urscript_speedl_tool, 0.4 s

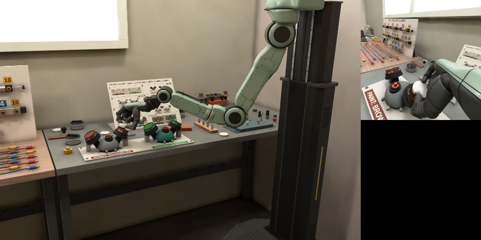R -277 471 1535, -44 87 -23, -77 -23 60, 22, tips 23 26 129, 23 83 130, 8 52 88, -14 49 78. Base. Camera 568, 0 27 96, 100 0 0

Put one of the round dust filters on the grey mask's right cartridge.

speedl(in_tool([0.001, 0.000, 0.028, 0.00, 0.00, 0.00]), a=5)
rq_move(207)
set_thumb([0.000, 0.000, 0.000])
set_index([0.000, 0.000, 0.000])
set_middle([0.000, 0.000, 0.000])
set_ring([0.000, 0.000, 0.000])
set_base([0.000, 0.000, 0.000])
